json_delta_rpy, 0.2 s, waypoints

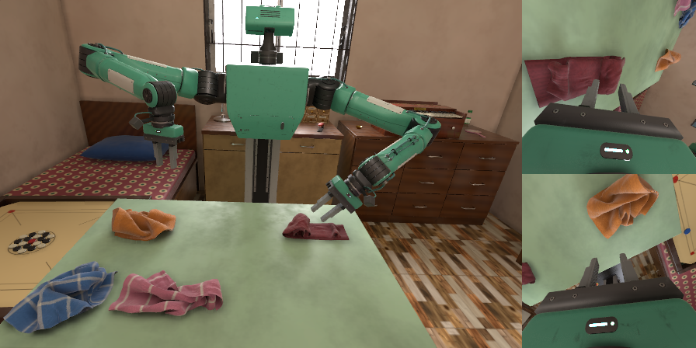R 483 -311 984, 0 0 -100, -34 -94 0, 41. L 535 174 854, 2 -70 -71, -5 -71 70, 38. Base. Camera 1306 -35 1320, -92 2 -40, 0 100 4

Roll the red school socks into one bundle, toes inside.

{"right": {"position": {"x": -0.1, "y": -0.3, "z": 0.1}, "rotation": {"roll": 0.1, "pitch": 0.0, "yaw": 0.0}}, "left": {"position": {"x": -2.0, "y": -26.5, "z": 12.2}, "rotation": {"roll": 17.1, "pitch": -2.2, "yaw": -5.9}, "grip": 0.35}, "base": {"forward": 0.2, "left": -0.6, "turn_left": 0.0}}
